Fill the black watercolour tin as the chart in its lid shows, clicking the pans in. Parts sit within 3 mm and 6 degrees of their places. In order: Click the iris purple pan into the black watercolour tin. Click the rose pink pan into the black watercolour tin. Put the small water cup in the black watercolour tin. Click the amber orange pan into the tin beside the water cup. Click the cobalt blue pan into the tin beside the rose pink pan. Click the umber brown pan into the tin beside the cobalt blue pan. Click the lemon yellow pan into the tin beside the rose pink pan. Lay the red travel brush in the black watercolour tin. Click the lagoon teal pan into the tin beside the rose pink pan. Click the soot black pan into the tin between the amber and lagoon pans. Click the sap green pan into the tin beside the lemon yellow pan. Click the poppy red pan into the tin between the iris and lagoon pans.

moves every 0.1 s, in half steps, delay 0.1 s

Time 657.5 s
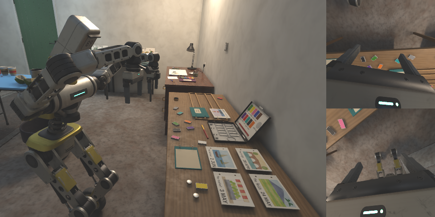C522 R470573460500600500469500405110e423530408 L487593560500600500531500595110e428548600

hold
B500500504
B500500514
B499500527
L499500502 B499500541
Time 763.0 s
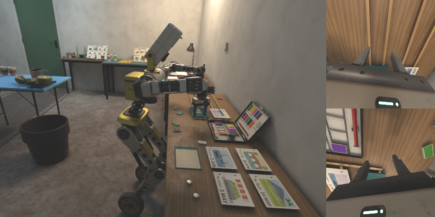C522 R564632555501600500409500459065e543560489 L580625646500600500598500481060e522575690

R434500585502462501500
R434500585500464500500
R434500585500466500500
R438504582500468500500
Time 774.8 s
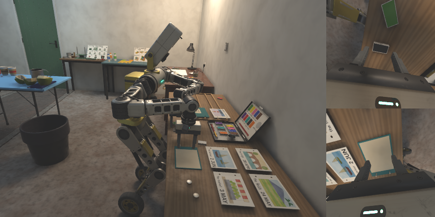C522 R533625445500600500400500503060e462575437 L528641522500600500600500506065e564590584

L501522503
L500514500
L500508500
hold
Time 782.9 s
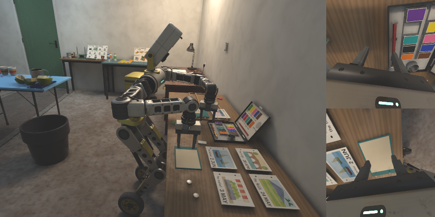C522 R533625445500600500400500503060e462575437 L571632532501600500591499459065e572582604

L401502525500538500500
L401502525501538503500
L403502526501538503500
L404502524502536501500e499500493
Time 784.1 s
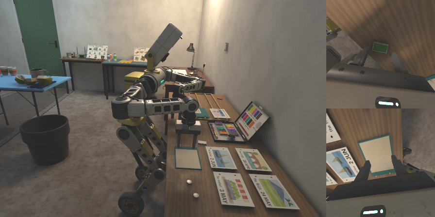C522 R533625445500600500400500503060e462575437 L527638543501600500560500420065e571587601

L500504500
hold
hold
L502512501
L501524503
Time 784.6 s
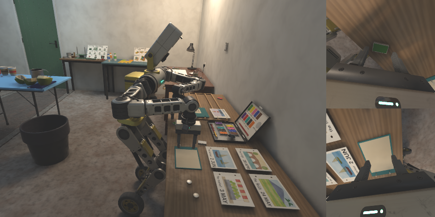C522 R533625445500600500400500503060e462575437 L527639543500600500560500420065e571588601

L501526503
L501522503
L502514501
L500508500
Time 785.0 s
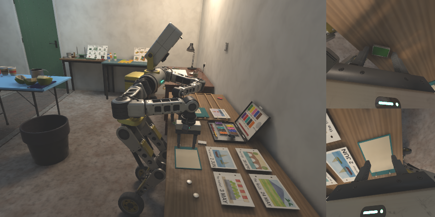C522 R533625445500600500400500503060e462575437 L527644544500600500560500420065e570590602

hold
hold
L500500500500500500465
hold
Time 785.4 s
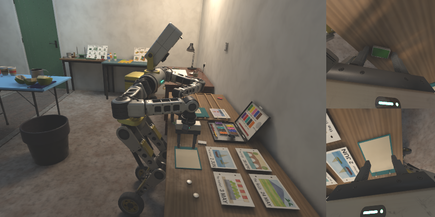C522 R533625445500600500400500503060e462575437 L527645544500600500560500420065e570591602

hold
hold
L500496500500500500490
L502476501500500500490
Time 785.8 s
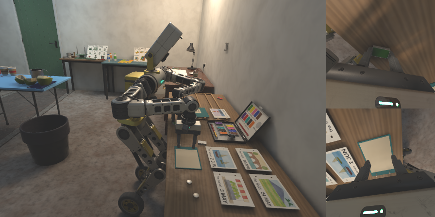C522 R533625445500600500400500503060e462575437 L527645544500600500560500420046e570591602

L507454499500498500490
L531438502500490500500
L560436504500482500500
L584456506500476500500
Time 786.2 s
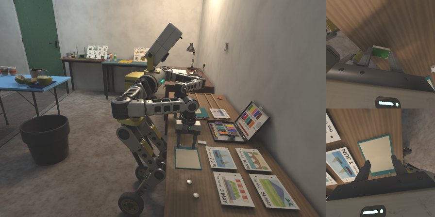C522 R533625445500600500400500503060e462575437 L534633544500600500566500424046e572584605

L598480505500472500500
L607494505500470500500
L608500508500470500500
L606500507500468500500
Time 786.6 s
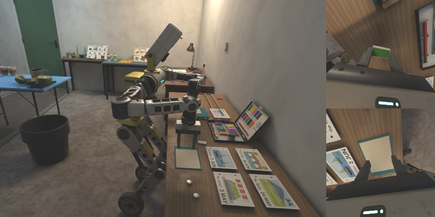C522 R533625445500600500400500503060e462575437 L557630545499600500581501441046e574582615

L605500504501466498500
L607500505499466497500
L606500507499468497500
L606500507500468500500
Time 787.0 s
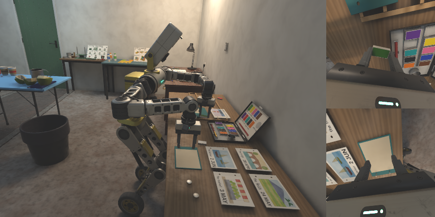C522 R533625445500600500400500503060e462575437 L578630547500600500592500460046e574582618

L605500504500470500500e500490488
L605500504499470497500e500486479
L604502506499472497500e500490468
L600510506501476498500e497496457
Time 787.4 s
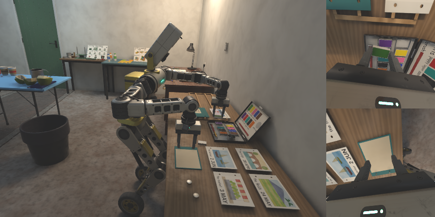C522 R533625445500600500400500503060e462575437 L604630548499600500599501485046e574580614

L590520503501480498500e492502449
L564530501499486497500e495508456
L534536501e496514475
L514532499e499512486
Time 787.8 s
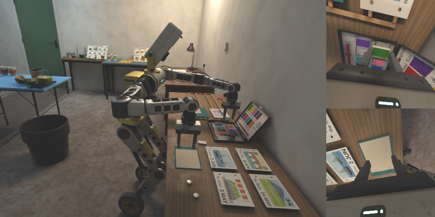C522 R533626445500600500400500503060e462575437 L618636549500600500600500496046e572581605

L504518497500500500500
L499508497
L498506499
hold
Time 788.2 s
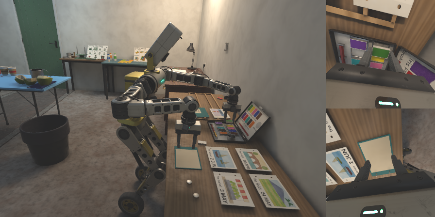C522 R533625445500600500400500503060e462575437 L619639549500600500600500496046e572582604

hold
hold
L498510499
L498520499
L500522500
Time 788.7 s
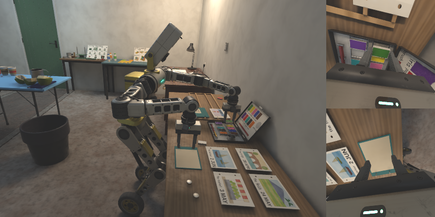C522 R533625445500600500400500503060e462575437 L619640549500600500600500496046e572583604

L500516500
L500516500
L500518500
L500522500
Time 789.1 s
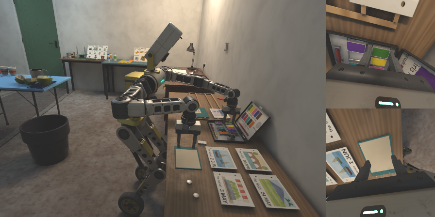C522 R533625445500600500400500503060e462575437 L619644549500600500600500496046e572585604

L500530500
L500532500
hold
L500524500
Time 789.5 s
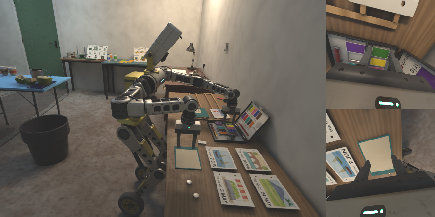C522 R533625445500600500400500503060e462575437 L619644549500600500600500496046e571585603

L500512500
L500504500
L500498500
L500496500
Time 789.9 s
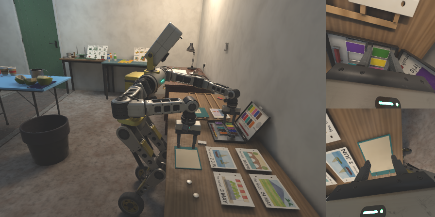C522 R533625445500600500400500503060e462575437 L619644549500600500600500496046e572585603

hold
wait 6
L500496500500500500510
L500496500500500500507
hold
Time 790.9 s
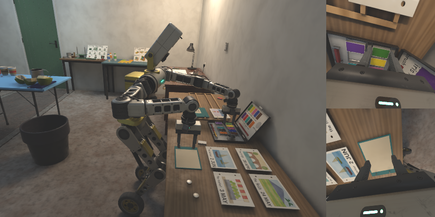C522 R533625445500600500400500503060e462575437 L619644549500600500600500496056e572585604

hold
L499488502
L498466503
L497450521500502500512
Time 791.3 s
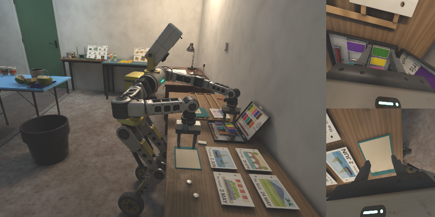C522 R533625445500600500400500503060e462575437 L619643549500600500600500496053e572584604

L493446553503506499500
L494458584504510500500e510474588
L492478601506512501500e503486596
L492494608507512499500e495500598
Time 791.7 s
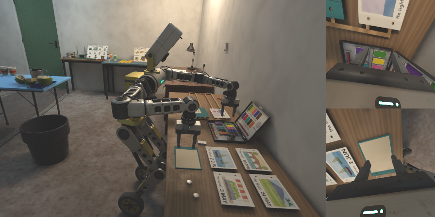C522 R533626445500600500400500503060e462575437 L617632562501600502600499491065e574579622

L498500609507512499500e490496591
L504502608507512499500
L511500607507514499500
L515498607509514500500
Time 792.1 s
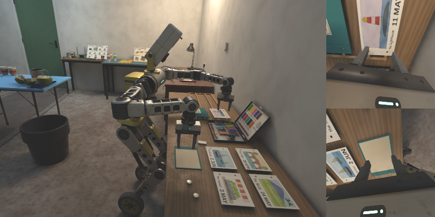C522 R533626445500600500400500503060e462576437 L617631583502600507598499482065e572579637

L521500606509514500500
L524500605508516498500
L525500606508516498500
L526500604508516498500e477492545
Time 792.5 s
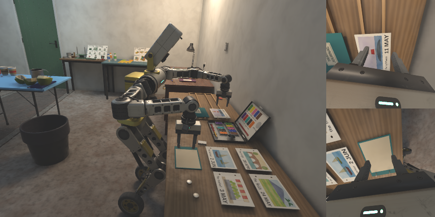C522 R533625445500600500400500503060e462576437 L622631610504599513595500470065e566578653

L526500604508514498500e477492540
L525500606508514498500e476492539
L525502606507516495500
L526498604507516495500
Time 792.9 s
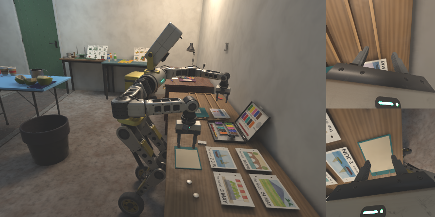C522 R533625445500600500400500503060e462575437 L628631633508598518591500459065e561577662

L526498604506514497500
L526500604506514497500
L526500604506514497500
L526498604507514495500
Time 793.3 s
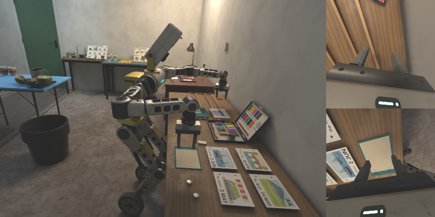C522 R533625445500600500400500503060e462575437 L633631656513597521586500449065e557577666

L527500603507512495500
L526504602506510497500
L524510596504510497500
L519518577504508497500
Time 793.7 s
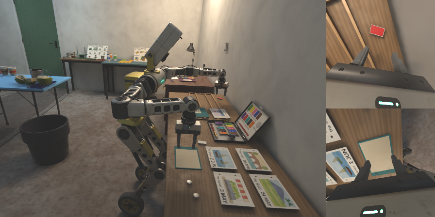C522 R533625445500600500400500503060e462575437 L639631679517596524581500442065e558578665

L513528551
L509528525501502498500
L504522509
L502512501
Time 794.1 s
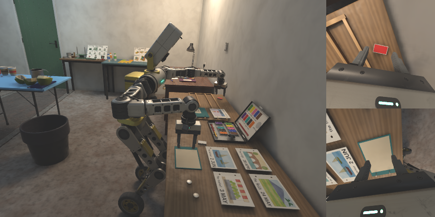C522 R533625445500600500400500503060e462575437 L641637689519595524579500439065e560581662

L501508498
hold
hold
L500500500
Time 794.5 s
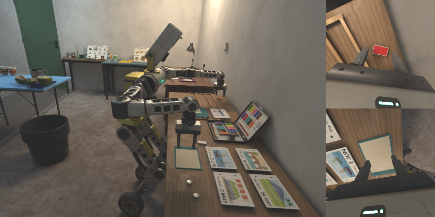C522 R533625445500600500400500503060e462575437 L642638689519595524579500439065e560581662

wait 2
L500512500
L503524499
L503526499
L500522500
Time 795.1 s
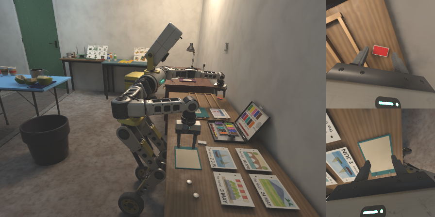C522 R533625445500600500400500503060e462575437 L642642689519595524579500439065e561583660

L500514500
L500508500
hold
hold
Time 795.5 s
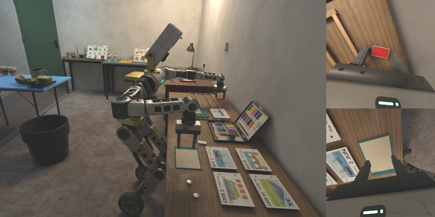C522 R533625445500600500400500503060e462575437 L642644689519595524579500439065e561584660

L500500500502500501465
hold
L500500500500500500500
hold
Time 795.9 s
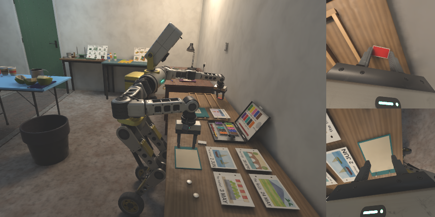C522 R533625445500600500400500503060e462575437 L642644689519595525579500439046e562584659

L500496500500500500490
L500474500500500500490
L498450495500498500490e494468515
L492430473500496500500e484460528
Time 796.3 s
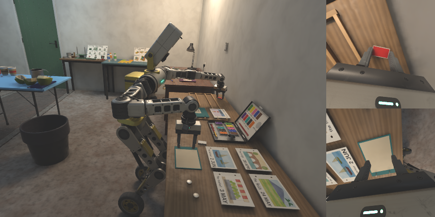C522 R533625445500600500400500503060e462575437 L642641689519595525580500439046e561581661

L485424448500492500500
L479446424500490500500
L474476403500490500500
L473492393499490502500
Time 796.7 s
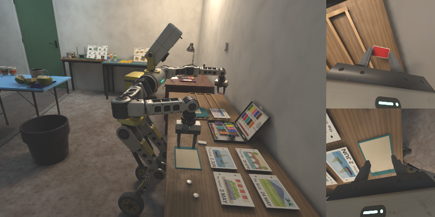C522 R533625445500600500400500503060e462575437 L639628678518595526582500443046e557576666

L471498392497488501500
L471502392497488501500e509496491
L471502392499488502500e515496481
L472500390500486500500e522498473
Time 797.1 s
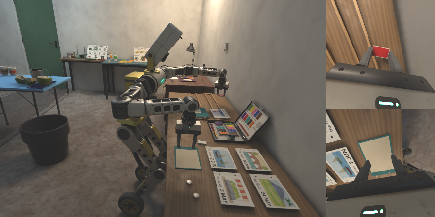C522 R533625445500600500400500503060e462575437 L632627652515595527588500452046e558575665

L472502390500486500500e526500466
L471502392499486502500
L470500394499486502500
L470500394500486500500
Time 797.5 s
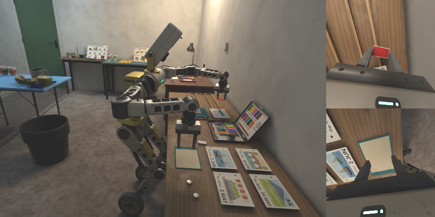C522 R533625445500600500400500503060e462575437 L626627631512595529592500460046e562575659

L473500393498486499500
Re500502500 L473502393498486499500e529500436
L470502394499484502500e529496429
L470500394499486502500
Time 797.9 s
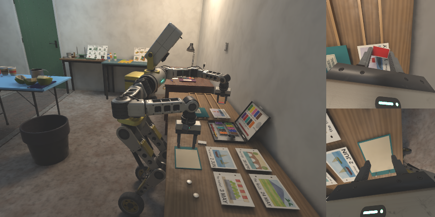C522 R533625445500600500400500503060e462575437 L619627605509595530596500471046e570576643

L472498395500486500500
L470500394500486500500
L471500392500488500500e513488411
Re500498500 L473500393498488499500e505482409
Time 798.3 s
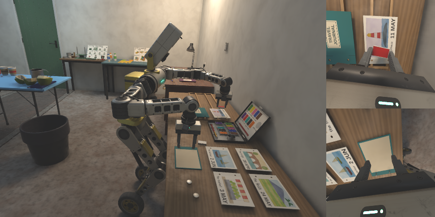C522 R533625445500600500400500503060e462575437 L613627581505595531598500482046e574575624

L473500393498488499500e499490403
L470502394500488500500
L472504395500490500500
L473516402498492499500
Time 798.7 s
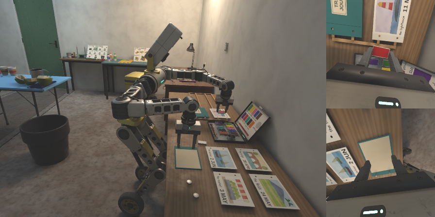C522 R533625445500600500400500503060e462575437 L606627557503595531600500491046e572575602

L476530413498492499500
L485540441
L493544471500498500500
L500534491
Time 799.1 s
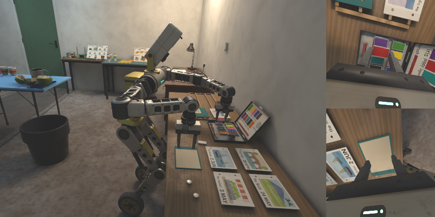C522 R533625445500600500400500503060e462575437 L602634541501595531600500496046e567580587

L501520498
L500510500
L500504500
L500502500
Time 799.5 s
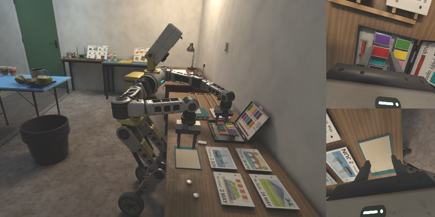C522 R533625445500600500400500503060e462575437 L602639541501595531600500496046e566581587

hold
hold
hold
L500510500
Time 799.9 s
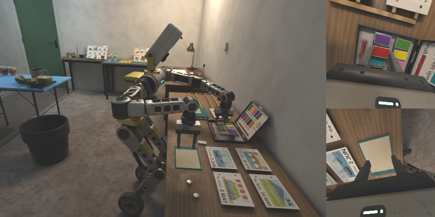C522 R533625445500600500400500503060e462575437 L602639541501595531600500496046e566581587

L500518500
L500520500
L500516500
L500516500
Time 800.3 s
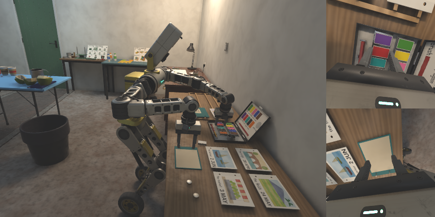C522 R533625445500600500400500503060e462575437 L602643541501595531600500496046e566583586

L500518500
L500524500
L500532500
L500536500
